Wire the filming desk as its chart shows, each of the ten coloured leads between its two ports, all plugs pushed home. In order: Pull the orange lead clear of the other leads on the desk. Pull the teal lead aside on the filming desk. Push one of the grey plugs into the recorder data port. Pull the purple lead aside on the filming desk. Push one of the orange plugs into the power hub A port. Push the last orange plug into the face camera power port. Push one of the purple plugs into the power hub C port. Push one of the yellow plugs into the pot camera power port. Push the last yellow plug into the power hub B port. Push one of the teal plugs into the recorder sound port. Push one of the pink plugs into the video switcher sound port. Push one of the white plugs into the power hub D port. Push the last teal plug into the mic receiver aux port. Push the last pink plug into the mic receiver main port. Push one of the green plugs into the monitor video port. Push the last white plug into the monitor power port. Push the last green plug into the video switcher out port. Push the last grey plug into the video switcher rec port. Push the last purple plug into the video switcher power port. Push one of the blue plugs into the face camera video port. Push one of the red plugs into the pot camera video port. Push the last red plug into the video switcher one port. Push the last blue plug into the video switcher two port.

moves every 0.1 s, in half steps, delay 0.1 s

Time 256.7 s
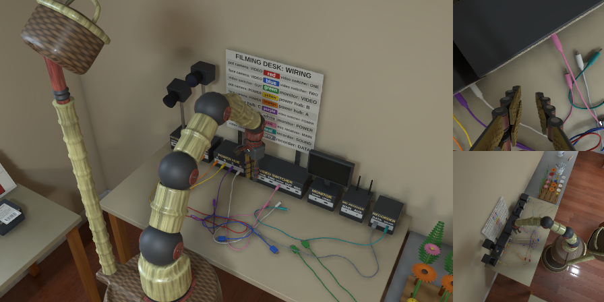C539 R533828611500600501540501408024e493694536

R586480425498562499500
R585480429498560499500
R574492436498552499500
R559504448499542497500
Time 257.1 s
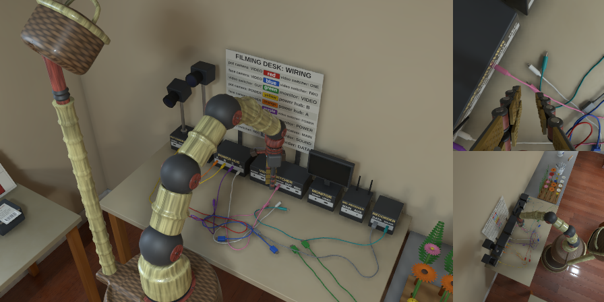C539 R551825595500600501495501400024e501692527

R536518468499526497500
R515524486501512498500
R503516497500504500500
hold
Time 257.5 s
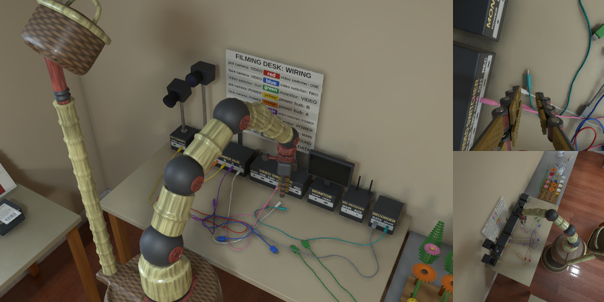C539 R558828589500600501478501403024e504694526

hold
R497496497
hold
hold
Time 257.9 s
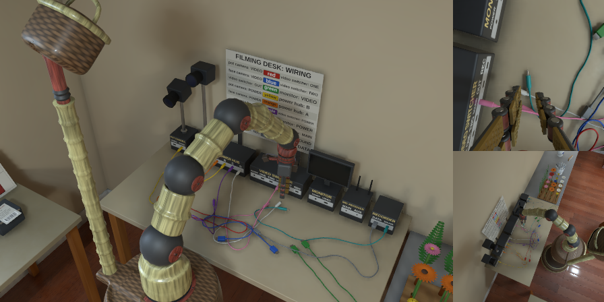C539 R558829589500600501477501403024e504694527

R498498499
hold
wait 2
R506514496501498503491
R512534496502496507500
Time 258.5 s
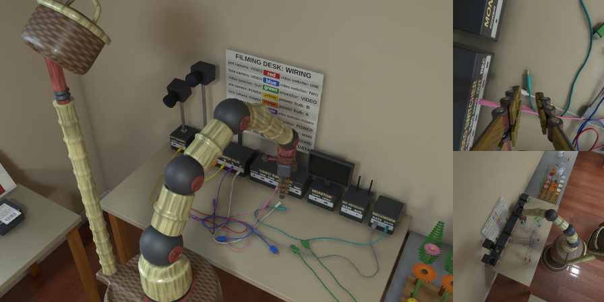C539 R559831589500600501478501402024e505695527

R519554494501494511500
R521560494503494511500
R512560496502496507500
R503552497502498501500
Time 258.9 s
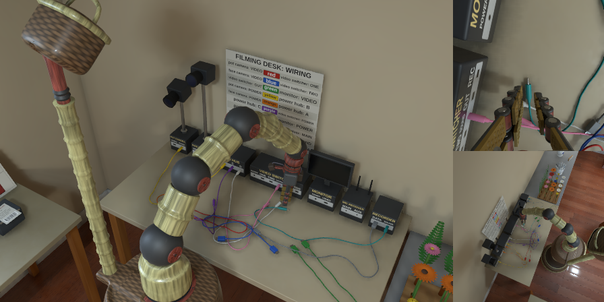C539 R563844589492600501482500402015e513705530

R497536497
R495522496
R491508501
R482502503
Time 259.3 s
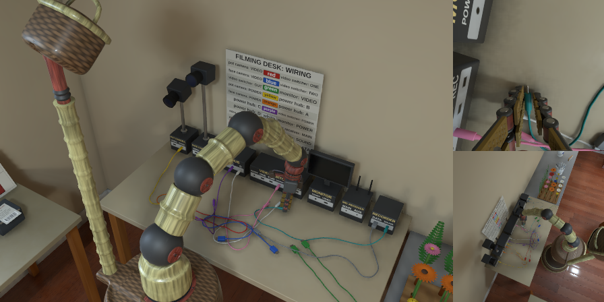C539 R562850588492600502482500402015e515709531

R480496502
R483496501
R489496501
hold
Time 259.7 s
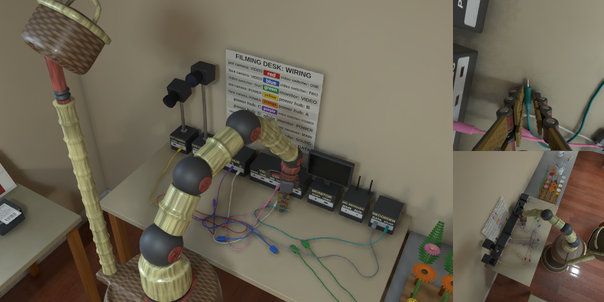C539 R559850589493600502482501402015e513708532

hold
hold
hold
hold
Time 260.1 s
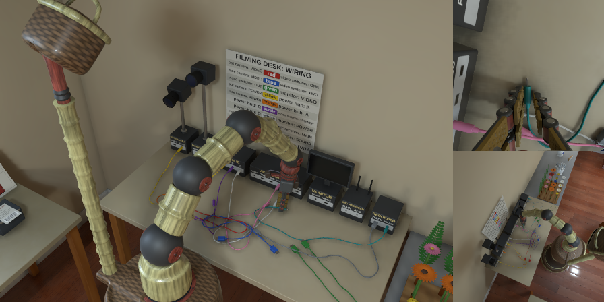C539 R559850589492600502482501402015e513708532

hold
hold
hold
hold
R498496499500502500500
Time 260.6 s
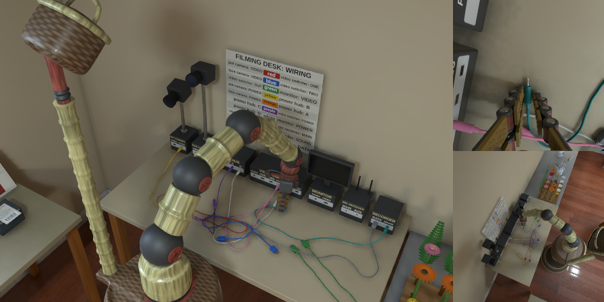C539 R559850589492600502482501402015e513708532

R496496501500506500485
hold
hold
hold
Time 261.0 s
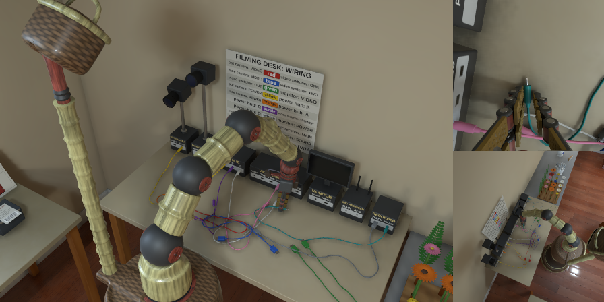C539 R558850590492600502480501402014e512708532

hold
hold
hold
hold
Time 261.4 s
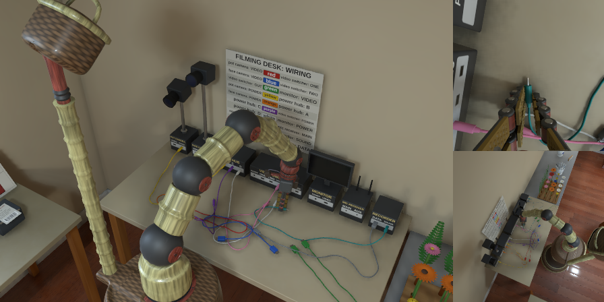C539 R558850590492600502480501402011e512708532

hold
hold
hold
R501474498
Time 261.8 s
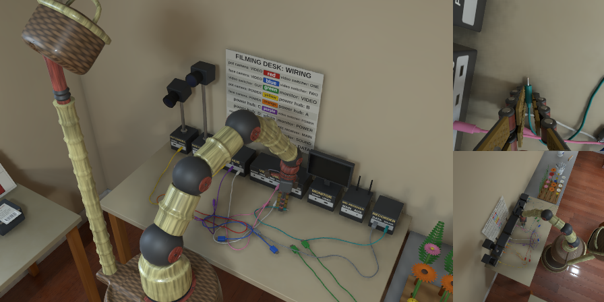C539 R558850590492600502480501402011e512708532

R506452494500496500500
R530448474501482498500
R556462451499468497500
R579480438499456497500
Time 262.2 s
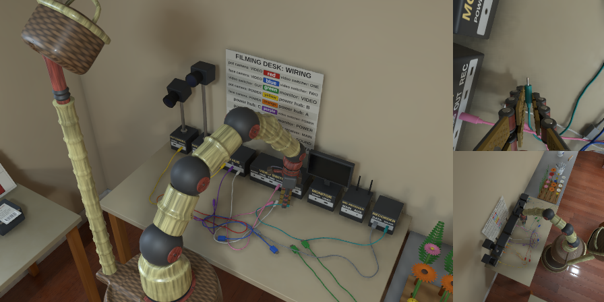C539 R564841584494600501493501400011e513703527

R593494430499448497500
R597500429499446496500
R598494433502446494500
R599486442502444494500
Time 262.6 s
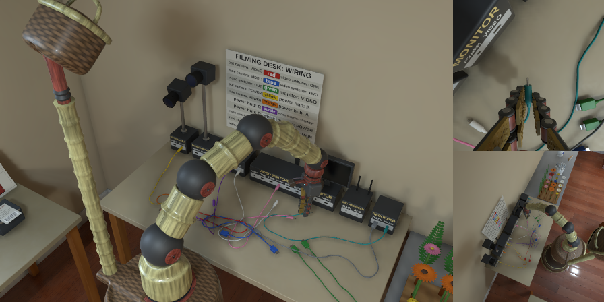C539 R586841569496600500533501405011e523706520

R602474452500444494500
R607466464500446494500
R606466472502446494500
R602474483501450496500
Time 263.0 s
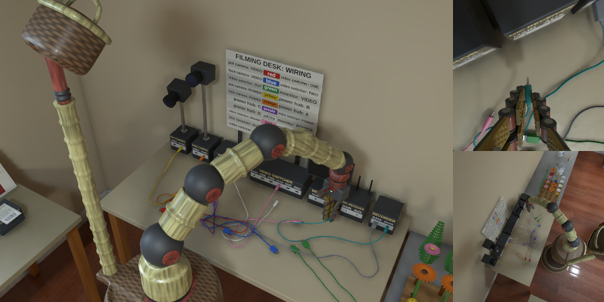C539 R609835560499600500568500427011e533711514

R594488491501456496500
R572512505501468496500
R548530514501480496500
R526536517501490496500
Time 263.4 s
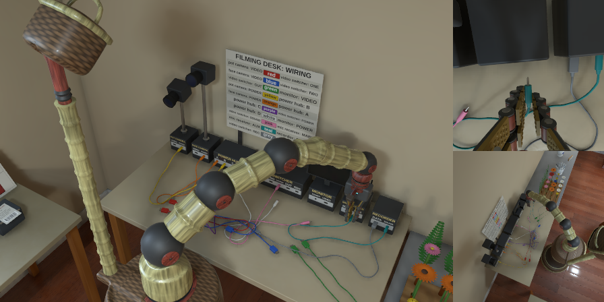C539 R626837560500600500585500447011e542724515

R511528516
R501514509
hold
hold
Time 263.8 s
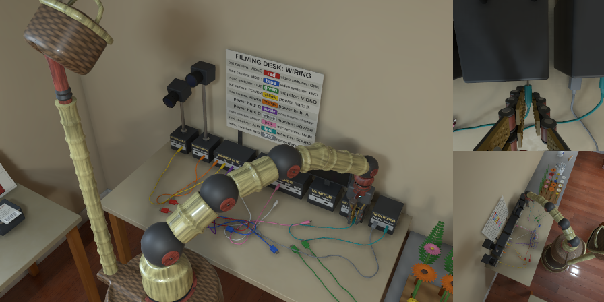C539 R628842562501600500585499448011e543729516

hold
hold
hold
hold
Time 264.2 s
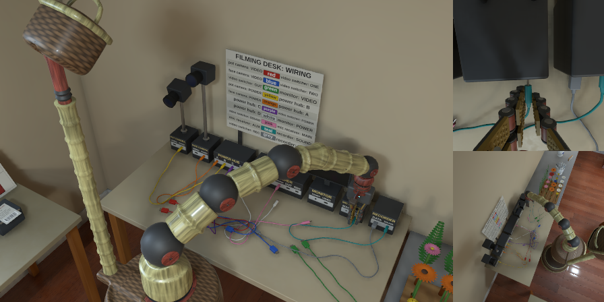C539 R628842562501600500585499448011e543729516

R496494501
hold
hold
hold
R499496502500498500500
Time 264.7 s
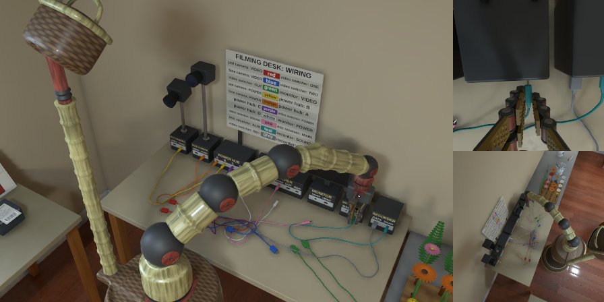C539 R628842562501600500585499448011e543729516

R500496506
R502496507
R502496507
R502496507
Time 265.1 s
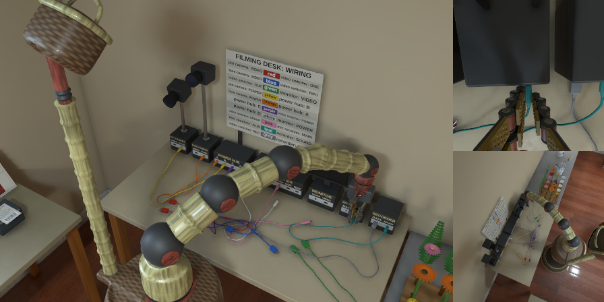C539 R629842564501600500586500448011e544731517

R503494509
R504494512
R508496515
R507496517
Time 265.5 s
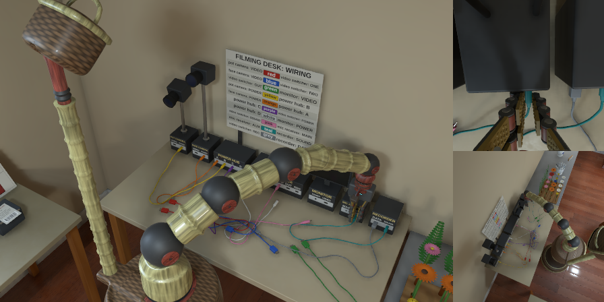C539 R630842566500600500586500448011e544734518

R509496518
hold
R503496509
R499494502
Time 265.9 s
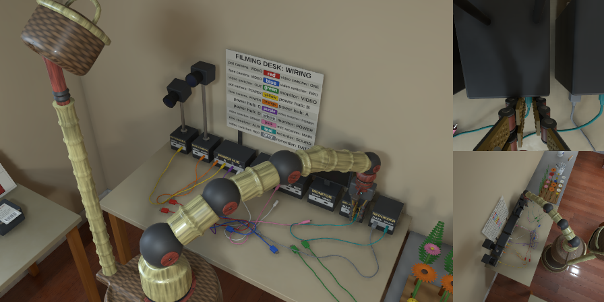C539 R631842567500600499586500448011e545737519

R495494496
R494494494
hold
hold
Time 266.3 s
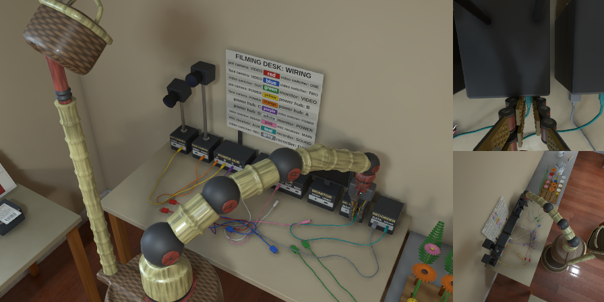C539 R631842567501600500586499448011e544733518

R494494498
R496494499500500500513
hold
hold
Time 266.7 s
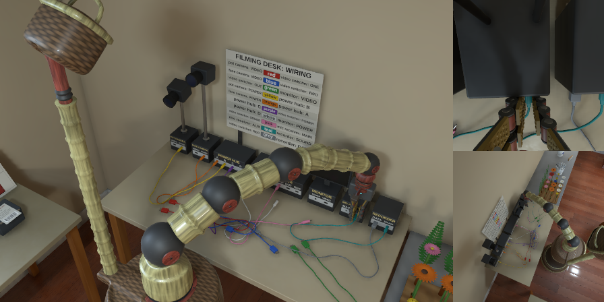C539 R631842567501600500586499448011e544734518

hold
hold
hold
hold
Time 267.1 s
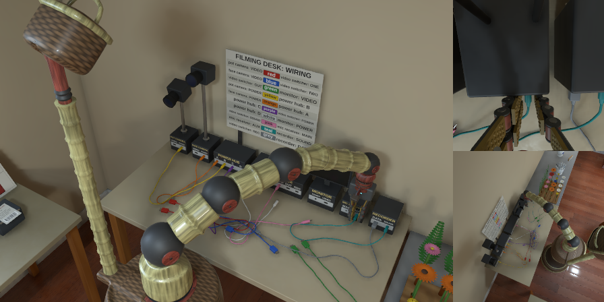C539 R631842566501600500586499448024e544734518

hold
R496492499
R492478493
R484464484
